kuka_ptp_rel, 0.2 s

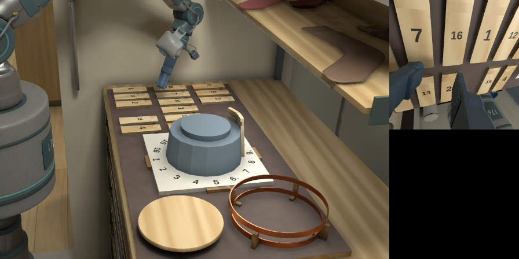R joints -32 55 78 -5 76 -136, 500 265 79, -37 -33 -87, -10 -92 39, 47. Torso joints 247. Base. Camera 347 -1234 701, 16 87 -46, 99 -15 5

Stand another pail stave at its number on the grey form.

PTP_REL {A1 -0.41, A2 5.73, A3 -10.47, A4 4.50, A5 6.31, A6 -6.49}
